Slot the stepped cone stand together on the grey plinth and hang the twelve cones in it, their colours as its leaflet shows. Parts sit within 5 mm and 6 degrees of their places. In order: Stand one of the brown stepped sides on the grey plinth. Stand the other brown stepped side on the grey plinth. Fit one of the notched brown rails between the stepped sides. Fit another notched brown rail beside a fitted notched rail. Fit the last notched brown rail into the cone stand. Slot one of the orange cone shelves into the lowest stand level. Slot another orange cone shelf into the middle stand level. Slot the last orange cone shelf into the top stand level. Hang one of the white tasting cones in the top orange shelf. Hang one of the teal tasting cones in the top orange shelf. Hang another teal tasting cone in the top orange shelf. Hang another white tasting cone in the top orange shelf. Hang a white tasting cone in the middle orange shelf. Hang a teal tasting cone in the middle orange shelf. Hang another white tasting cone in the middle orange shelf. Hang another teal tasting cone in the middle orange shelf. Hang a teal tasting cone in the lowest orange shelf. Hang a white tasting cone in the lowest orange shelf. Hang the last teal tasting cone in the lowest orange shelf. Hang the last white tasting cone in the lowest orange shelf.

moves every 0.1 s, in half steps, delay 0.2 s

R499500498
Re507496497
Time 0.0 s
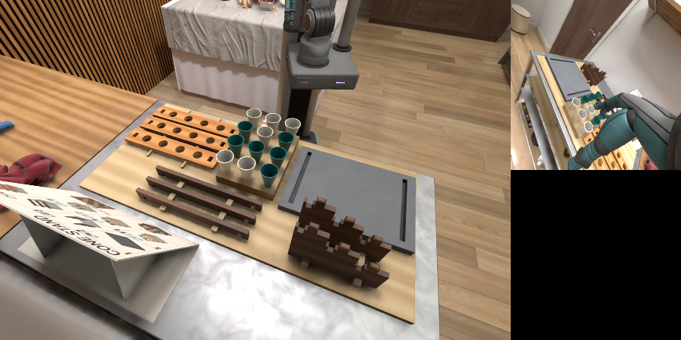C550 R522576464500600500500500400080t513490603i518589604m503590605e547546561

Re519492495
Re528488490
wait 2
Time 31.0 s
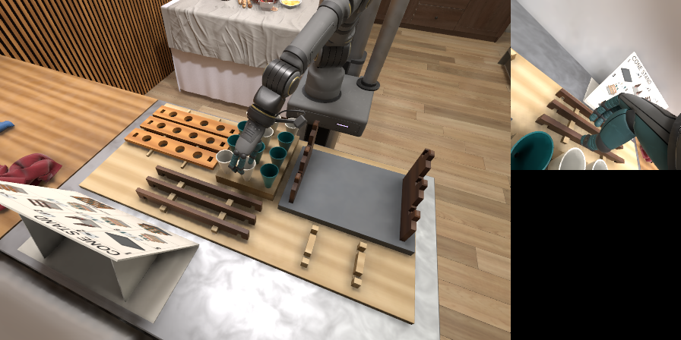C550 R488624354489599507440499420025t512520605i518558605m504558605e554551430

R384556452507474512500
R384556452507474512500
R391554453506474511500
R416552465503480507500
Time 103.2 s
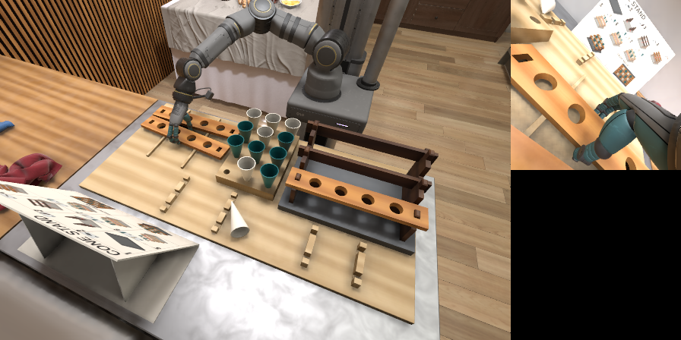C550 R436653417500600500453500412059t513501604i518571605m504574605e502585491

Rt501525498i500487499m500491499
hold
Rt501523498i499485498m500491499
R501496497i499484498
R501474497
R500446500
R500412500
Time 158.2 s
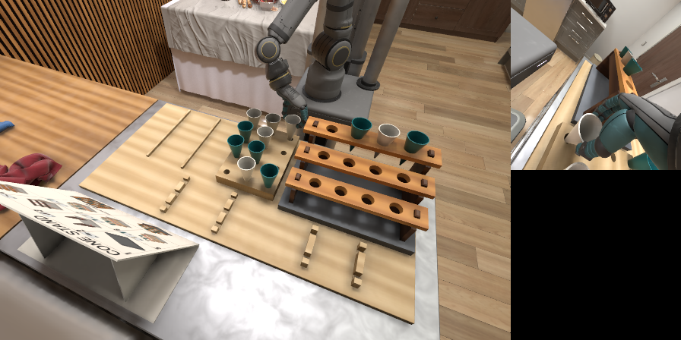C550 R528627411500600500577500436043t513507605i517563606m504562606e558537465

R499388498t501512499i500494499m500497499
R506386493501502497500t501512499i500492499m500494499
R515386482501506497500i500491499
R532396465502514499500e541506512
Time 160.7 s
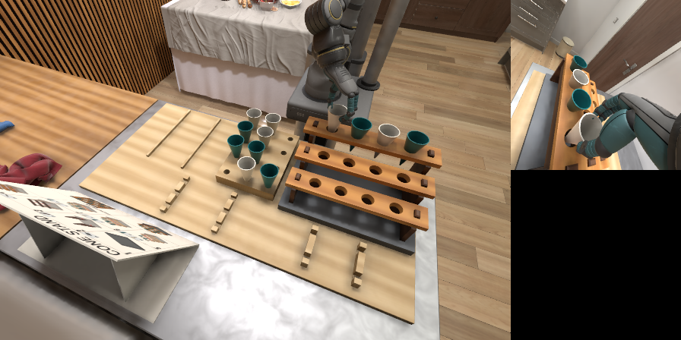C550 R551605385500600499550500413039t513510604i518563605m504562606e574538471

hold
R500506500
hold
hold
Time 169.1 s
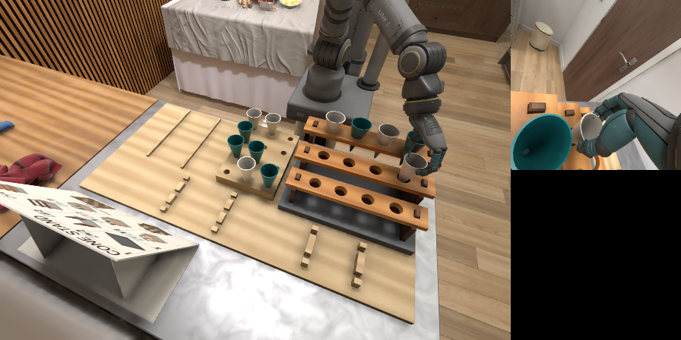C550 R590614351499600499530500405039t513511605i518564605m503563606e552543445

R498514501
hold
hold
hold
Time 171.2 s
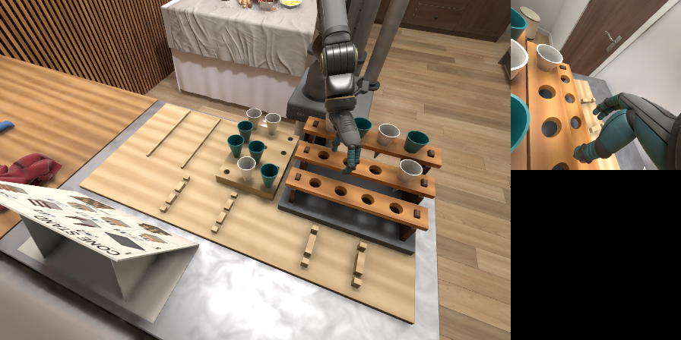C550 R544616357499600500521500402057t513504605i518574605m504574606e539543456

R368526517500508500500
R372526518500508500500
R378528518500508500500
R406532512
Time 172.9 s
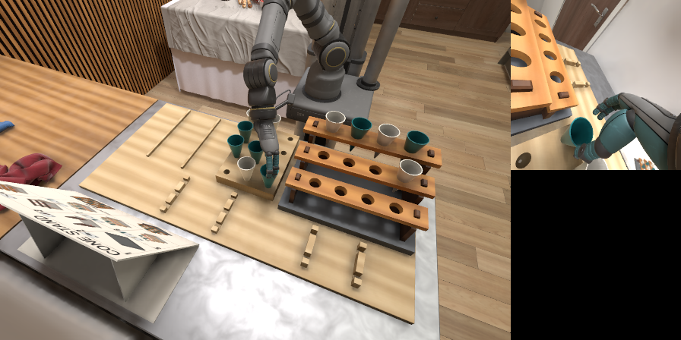C550 R508627362500600500513500401057t513504605i518574605m504574606e522552458

hold
R500516500
R500530500
R500540500
R499536498
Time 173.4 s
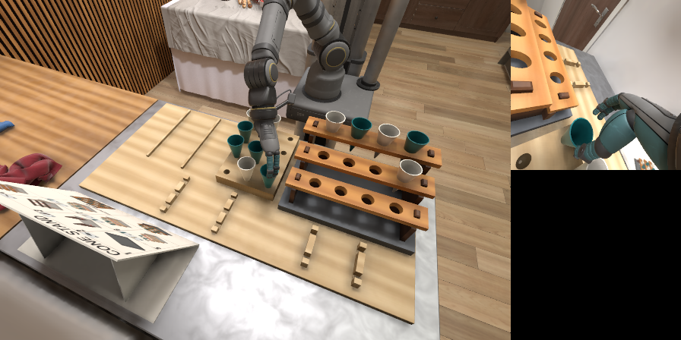C550 R508628362500600500513500401057t513504605i518574605m504574606e521552457

R500524500
hold
hold
hold
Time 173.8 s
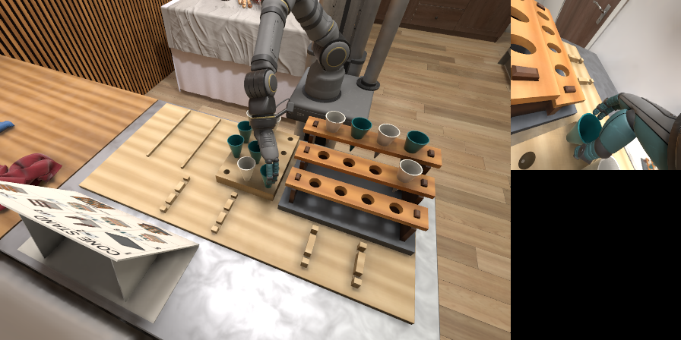C550 R508634362500600500514500401057t513504605i518574605m504574606e520554456

R500500500t500502500i500497500m500497500
R499502498t500504500i500495500m500495500
Ri500495500
R497502499t500504500i500495500m500495500
Rt500504500i500495500m500495500
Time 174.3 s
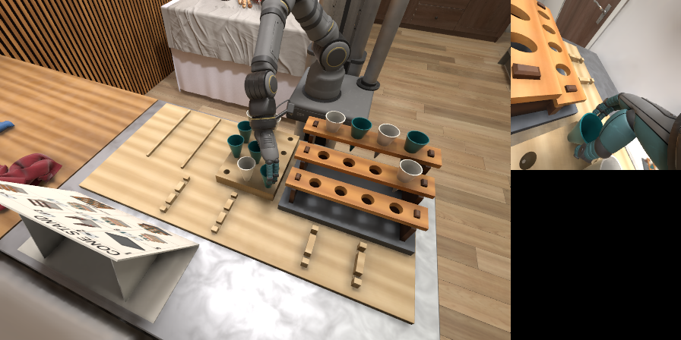C550 R508634362500600500514500401052t513506605i518570605m504571606e520554456

R498496501t500504500i500495500m500494500
R500474500t500504500i500495500m500494500
R502446499t500499500i500500499m500494500
R506412500t500500499i500499500m500499500
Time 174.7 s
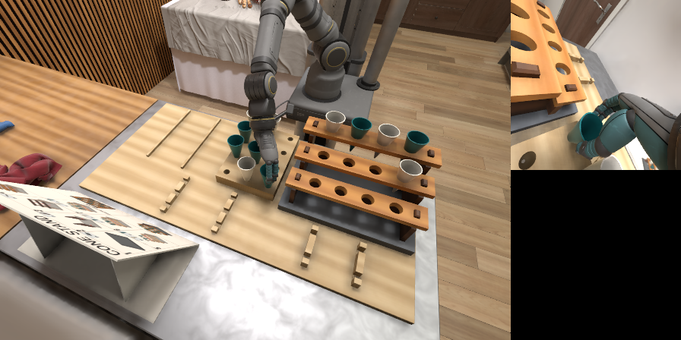C550 R508634362500600500514500401043t513510605i518566605m504565606e520554456

R515390499t500505500i500497500m500499499
R538384499t500511499i500494500m500499499e548464520
R564394495t501513499i500493499m500497499
R592416494t501511499
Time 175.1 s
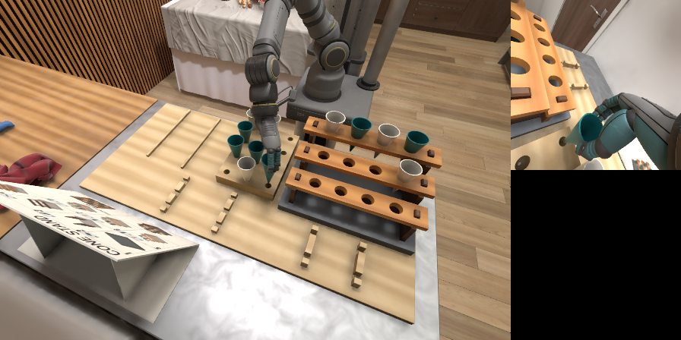C550 R510619362500600500513500401042t513509604i518564605m504564606e526548459

R612438492t501512499i499491499m500494499
R623454492
R629464490m500495499
R629468490
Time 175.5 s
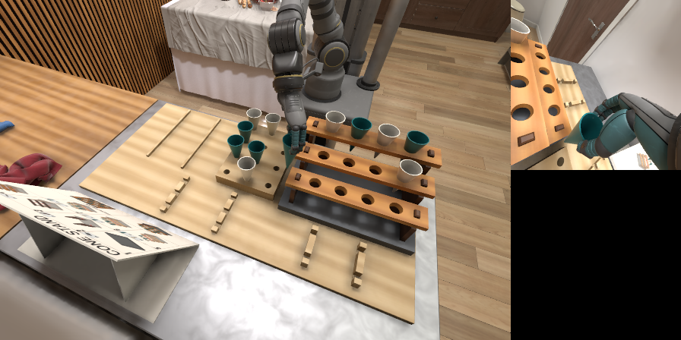C550 R526604361500600500513500401039t513511604i518564605m504563605e539542461

R629470490
R629470492
R628472493
R625480492e544498498
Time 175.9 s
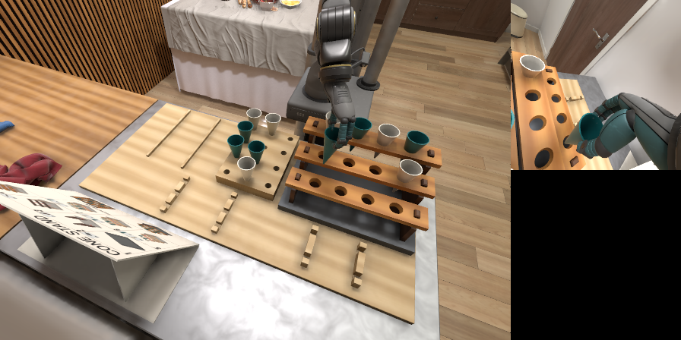C550 R549598359500600500513500401039t513511605i517563606m504562605e555538461

R616492491e497502493
R583512493
R547530495
R516530498501500497500
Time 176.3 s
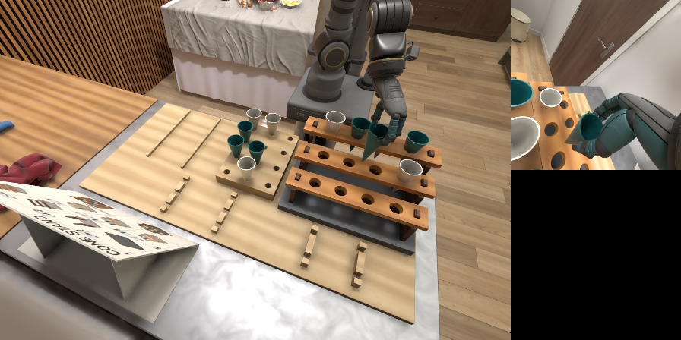C550 R571595357500600500513500401039t513511605i517563606m504562605e559538460

R504518499
hold
hold
hold
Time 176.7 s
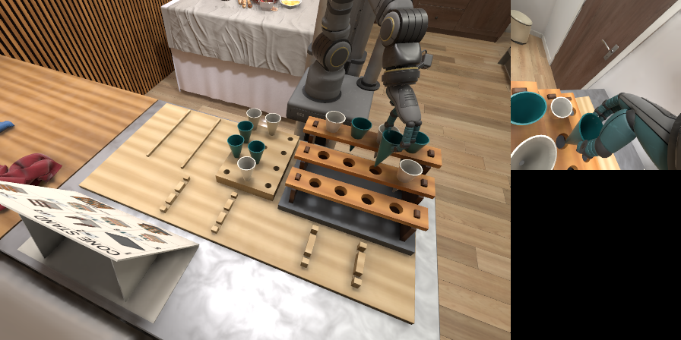C550 R575600357501600501513501401039t513511605i517563606m504562605e556538458

hold
hold
hold
R496500500
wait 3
R499516498499500496500
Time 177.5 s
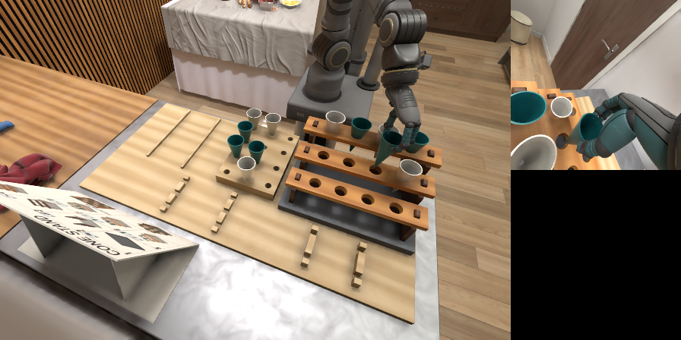C550 R574600357501600501514501401039t513511605i517563606m504562605e556538458

R499534498497500493500
R497556499
R497566499
R498566501
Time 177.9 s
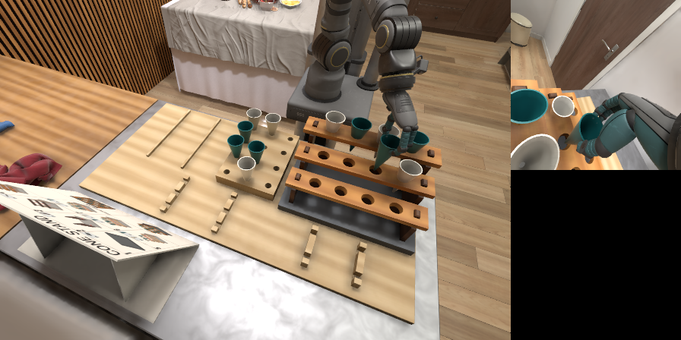C550 R575605357504600499513499401039t513511605i517563606m504562605e554539457

R500556500
R498540501
R497526499
R498514501
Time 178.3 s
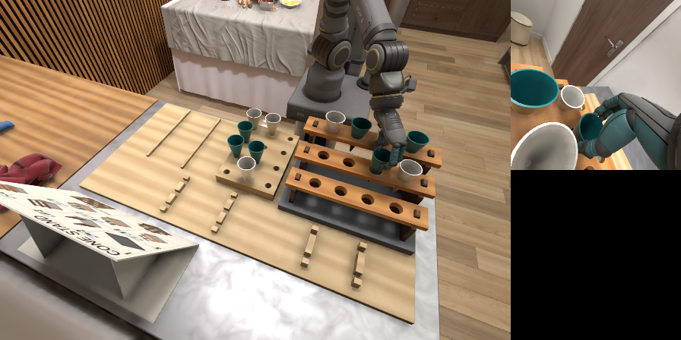C550 R575615357504600499514499401039t513511605i517563606m504562605e551540454

hold
hold
Rt500512498i500492498m500497499
hold
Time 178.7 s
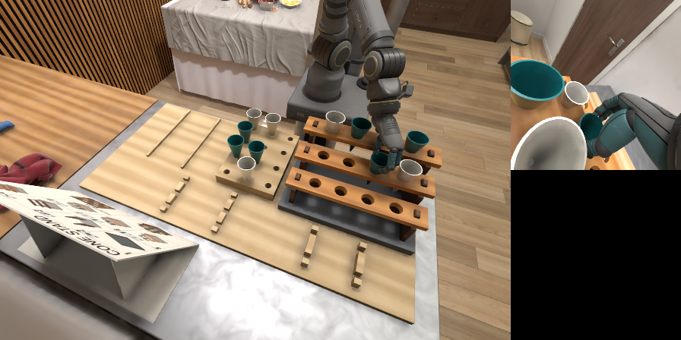C550 R575617357504600499514499401039t513511605i517563606m504562605e550540453

Rt500509499i500494499
R497496499t500503500i500498500m500499500
R497494499t500499500i500501500m500501500
R497494499t500499500i500501500m500501500
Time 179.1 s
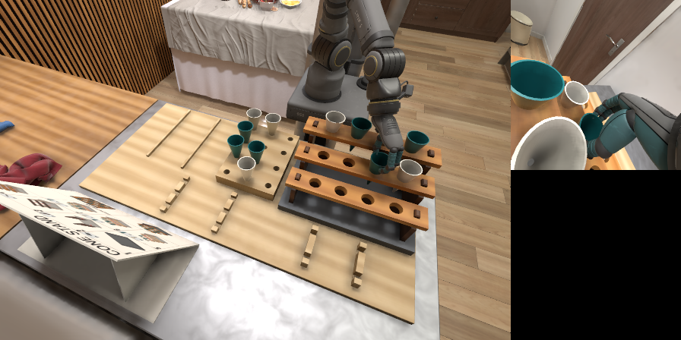C550 R575617357504600499514499401040t512510604i518563605m504562605e550540453

R498490501t500498500i500502500m500502500
R498470501t500498500i500502500m500503500
R490450502t501495500i500507500m500507500
R455452506t501494500i500509500m500510500
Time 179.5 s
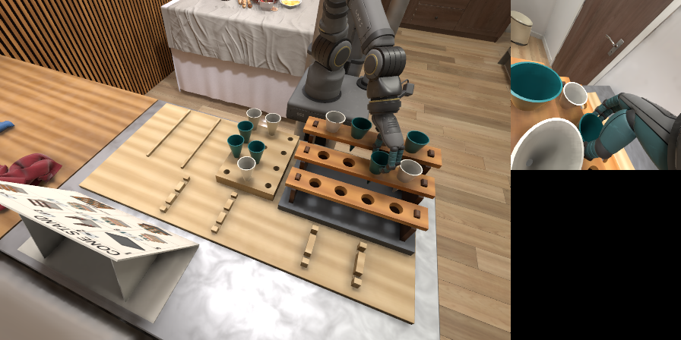C550 R574615357504600499513499401045t512508604i518566605m503565606e551540454

R416470510t500495500e483496528
R384498516501502502500t500499500m500504500e462502523
R372514518t500501500i500501500e445508518
R368524517t500502500
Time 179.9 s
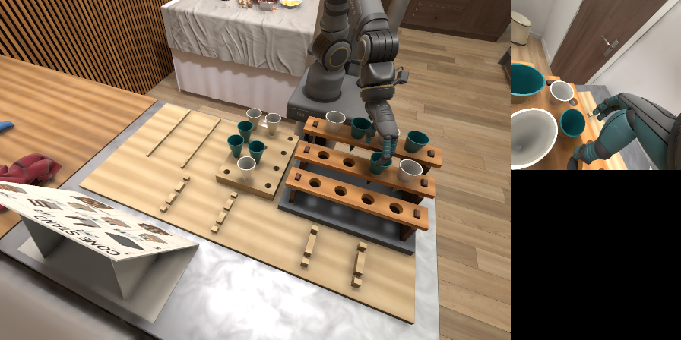C550 R563609358504600499513499401059t513502604i518574605m503574606e549539459

R368526517501502502500
R370528517
R370526519501502502500
R370526517501502504500
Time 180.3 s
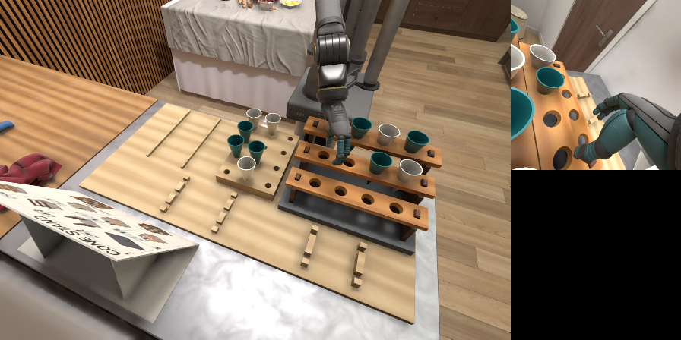C550 R540613362503600500512499401058t513504604i518574605m503574606e538542461

R370526519
R370528517
R370528517499502503500
R372526518499502503500
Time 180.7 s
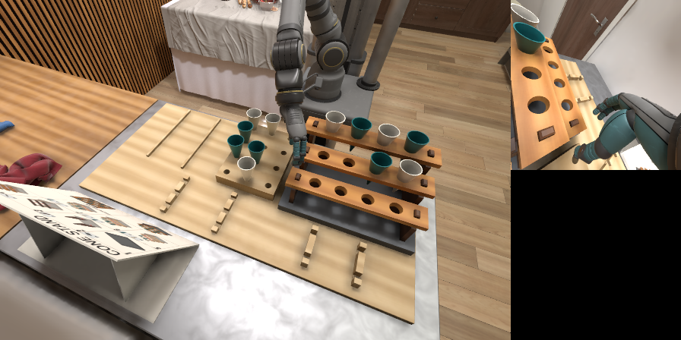C550 R517618365501600500511500401057t513504604i518574605m503574606e526548463

R380526517
R407530513501502502500
R439534508
R471526502
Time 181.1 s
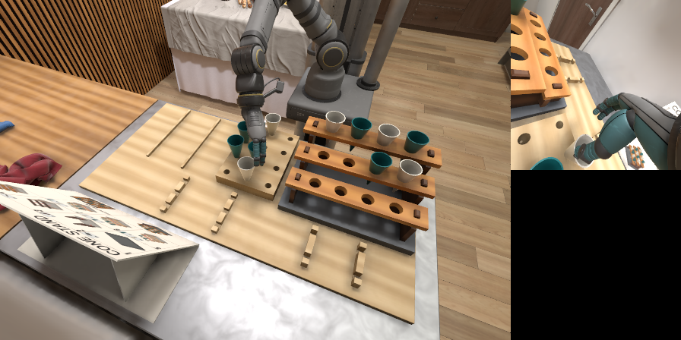C550 R496623368501600500511500401057t513504604i518574605m503574606e517555464

hold
hold
hold
hold
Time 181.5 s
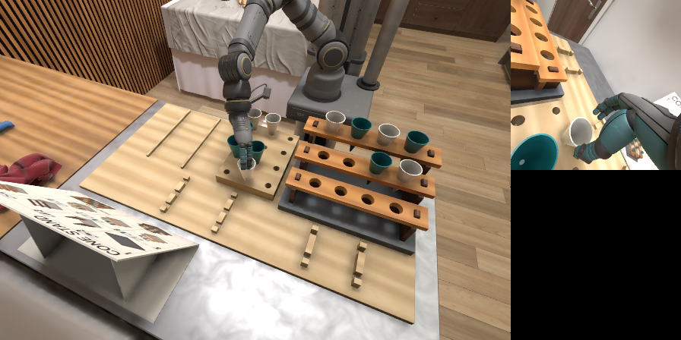C550 R493626368500600500510500400057t513504604i518574605m503574606e514557464

hold
hold
R502498499
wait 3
R499516498
R499532498
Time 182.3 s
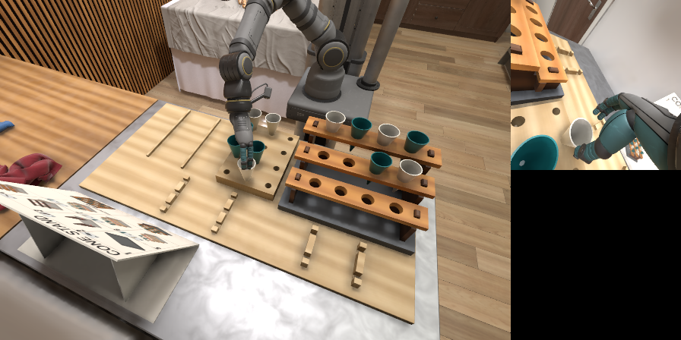C550 R493626368500600500510500400057t513504604i518574605m503574606e515557464

R499542498
R500538500501500502500
R500524500
hold
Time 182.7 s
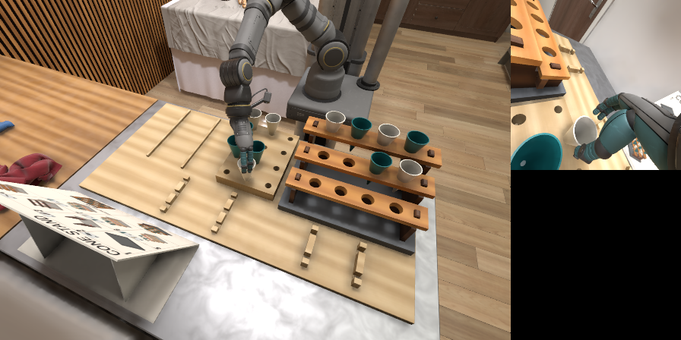C550 R493631368500600500510500400057t513504604i518574605m503574606e513559463

hold
hold
R500502500t500503500i500498500m500497500
Rt500505500i500495500m500495500
R500504500t500505500
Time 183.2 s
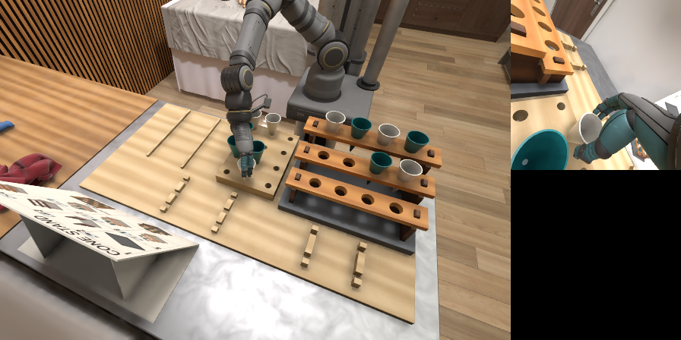C550 R493634368499600500510500400057t513504604i518574605m503574606e513559463

Rt500505500i500495500m500495500
Rt500505500i500495500m500495500
R499494498t500505500i500495500m500495500
R499474498t500504500i500495500m500494500
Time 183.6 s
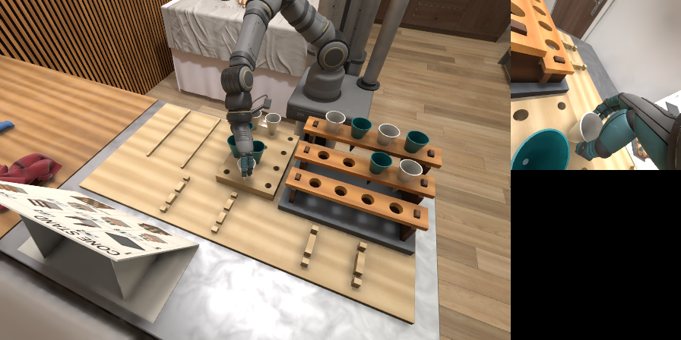C550 R493634368499600500510500401046t513510604i518569605m503568606e513559463

R502446499t499500500i500499500m500499500
R506412500t500505499i500498499m500499499
R517390500t500510499i500496499m500498499e532468516
R540384498t501512499i500494499m500497499
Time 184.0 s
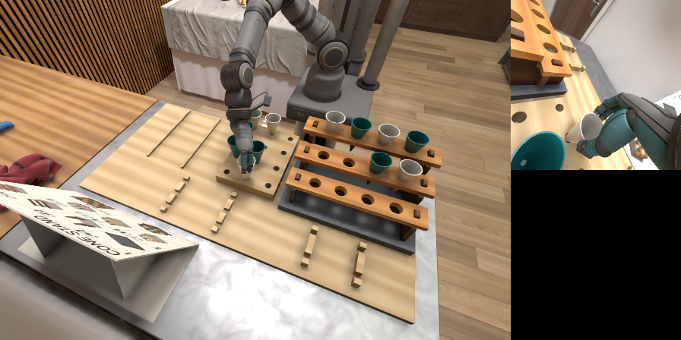C550 R493630368499600500510500401042t513511605i518566606m503565606e514558463

R564394495m500496499
R593416493t501511499i500492499m500495499
R612438490m500494499
R623456492
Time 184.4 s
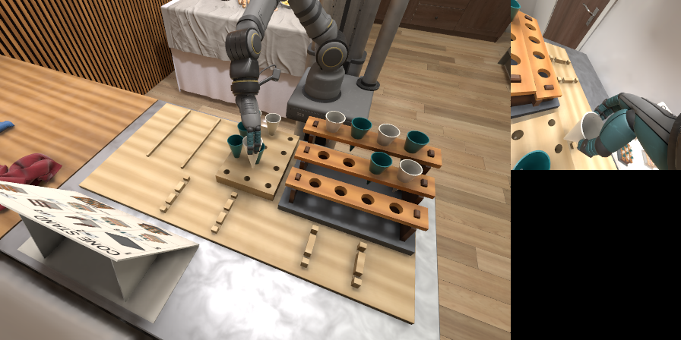C550 R501609368499600500510500400040t513513604i518566605m503565605e524549466

R627464491m500495499
R629468490
R629470490
R629472492
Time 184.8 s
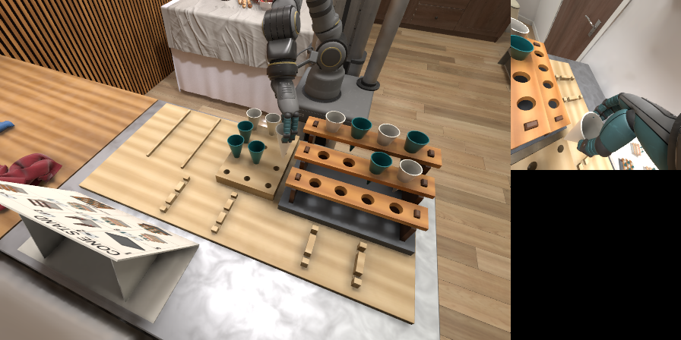C550 R522601366499600500510500400039t513513605i518565605m503564605e538542467

R629474492
R625482492
R617492493
R585514494
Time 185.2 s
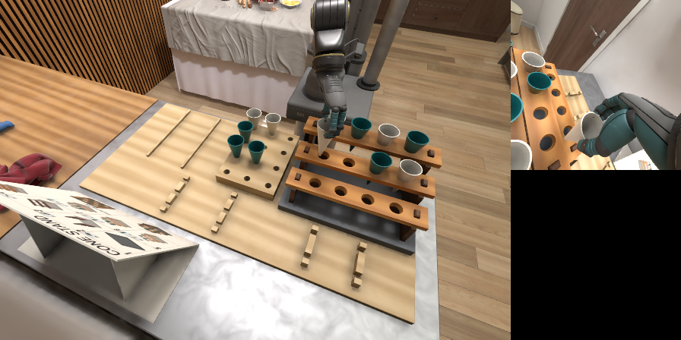C550 R545596364499600500510500400039t513513605i518565605m503564605e549539467

R550532496
R518530497
hold
R498504501
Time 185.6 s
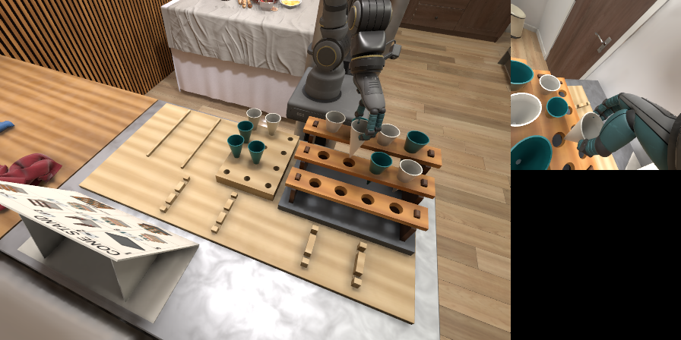C550 R559599363499600500510501400039t513513605i518565605m503564605e552538466

hold
hold
hold
hold
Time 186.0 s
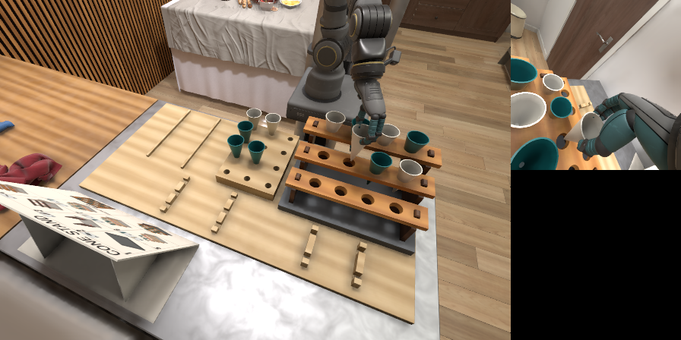C550 R560600363499600500510500400039t513513605i518565605m503564605e552538466

hold
hold
R497500499
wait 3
R496514501499500503500
R496532501
R496554501
R497566499
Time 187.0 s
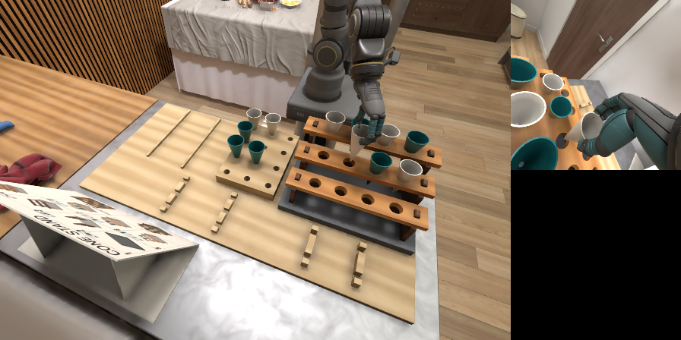C550 R559602363499600500510500400039t513513605i518565605m503564605e552538465

R499566498
R499554498
R497538499
R497526499
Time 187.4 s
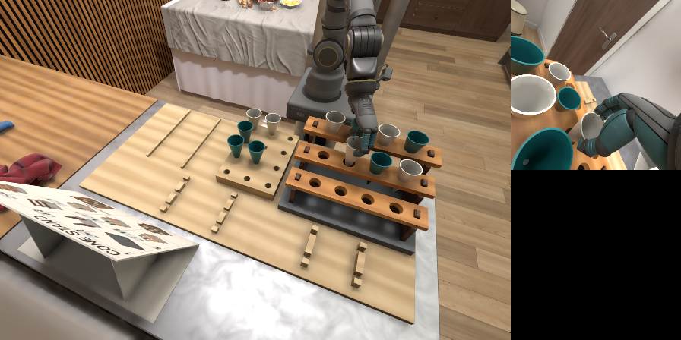C550 R559613363498600500510500401039t513513605i518565605m503564605e558538462

hold
hold
hold
hold
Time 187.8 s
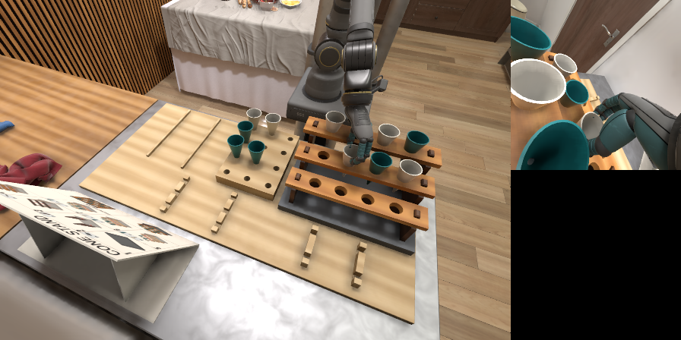C550 R559617363498600500510500401039t513513605i518565605m503564605e564538460

Rt500506500i499497500m501498500
R498496501t499500500i500499500m500499500
R498494501t500499500i500501500m500501500
R498490501t500499500i500502500m500502500
R498470501t500499500i500503500m500503500
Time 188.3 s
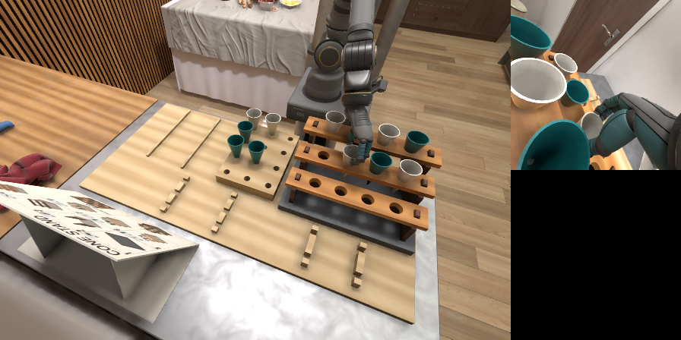C550 R559617363498600500510500401041t513511605i518565605m503565606e562538460

R492446501t500498500i500503500m500503500
R463428510500500500500t500493500i500507500m500508500
R431430521t500494500
R400460535t500496500e432512547
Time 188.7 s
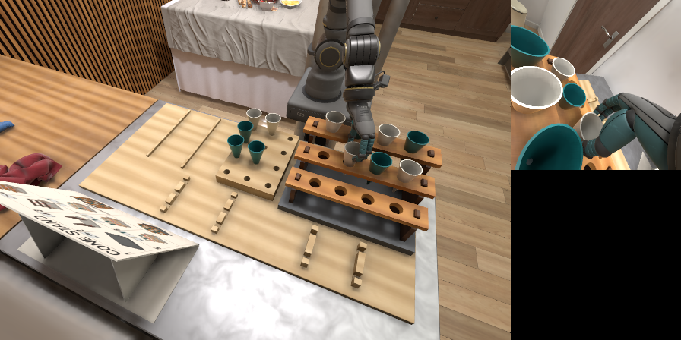C550 R559611363498600500510500401047t513509605i518569605m503568606e553538464

R382492540
R375516542
R373522543
R371524544499500498500
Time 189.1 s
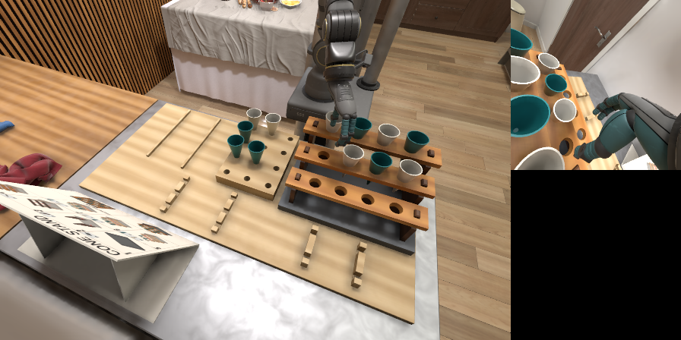C550 R542605369498600500510500401057t513504605i518574605m503574606e541541472

R371526544
R372528541
R376534540502500499500
R392556536
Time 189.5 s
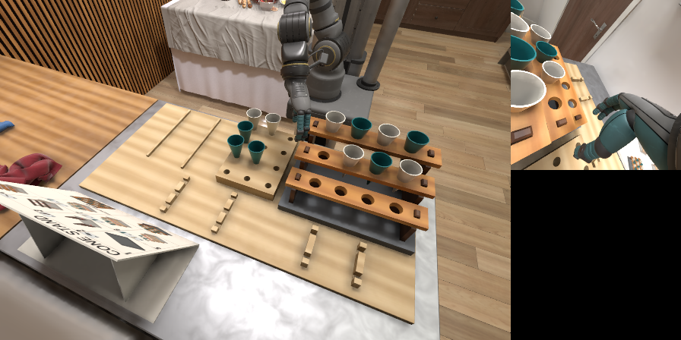C550 R519609377500600499510499401057t513504605i518574605m503574606e529546479

R412576528
R447582518
R473570508
R491542503
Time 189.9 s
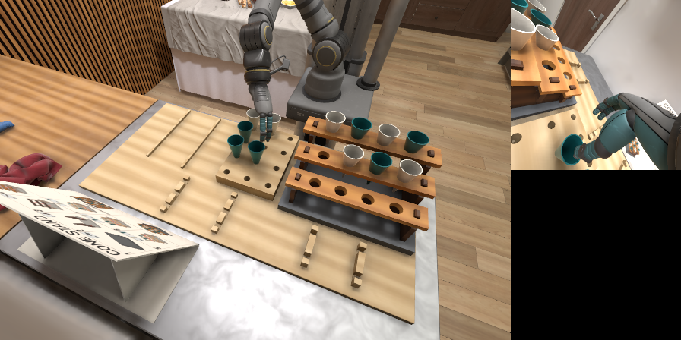C550 R501619384500600500510500401057t513504605i518574605m503574606e520553481

R497518499
hold
hold
hold
